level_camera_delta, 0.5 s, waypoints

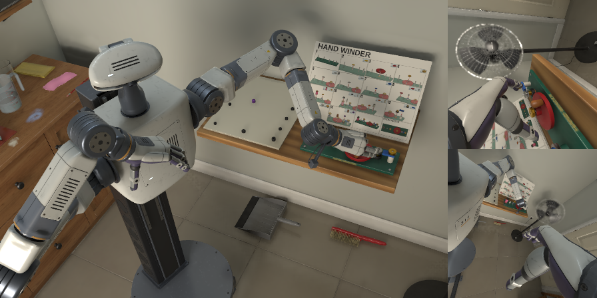R -219 728 678, -1 100 0, 83 0 56, 96, tips 15 -12 123, 21 106 124, 4 106 125, -13 107 122, -28 104 102. L 365 1105 1094, 41 66 63, -84 0 54, 96, tips 15 12 123, 24 -106 124, 6 -106 125, -10 -40 66, -21 -39 60. Base. Camera 1186, -6 70 71, 100 9 0

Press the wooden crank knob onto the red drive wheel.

R500500500 L492460491473502525476t500482502i500516501m500513500r500500500l500500500 B500500500
